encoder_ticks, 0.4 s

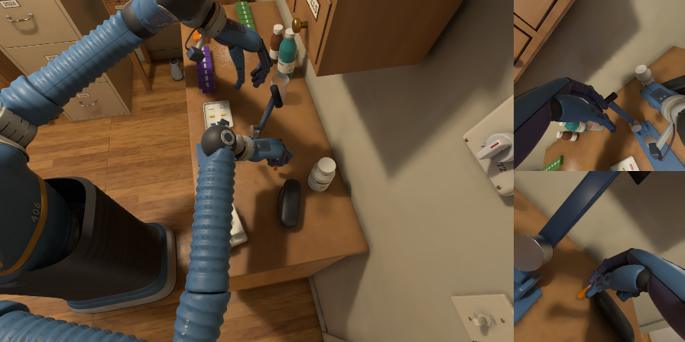R joints 100 26 -80 103 -140 86 -105, 825 32 72, 29 1 -96, 96 0 29, 7, tips 15 30 144, 24 52 142, 6 52 142, -9 34 58. L joints 111 35 -63 99 68 -104 58, 757 135 310, 4 -2 -100, -100 -5 -4, 29, tips 15 -19 145, 23 -63 142, 6 -63 142, -10 -64 137. Torso joints 223. Camera 687 -345 765, 10 46 -88, 98 -18 1
3188,2342,1136,3225,460,3021,859,7,15,30,144,24,52,142,6,52,142,-9,34,58,3314,2443,1335,3171,2823,867,2713,29,15,-19,145,23,-63,142,6,-63,142,-10,-64,137,223

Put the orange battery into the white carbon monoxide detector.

3166,2492,1209,3362,495,2939,873,0,16,40,143,23,47,140,6,47,140,-10,36,58,3358,2397,1250,3232,2823,881,2871,29,15,-19,145,23,-63,142,6,-64,142,-10,-64,137,223
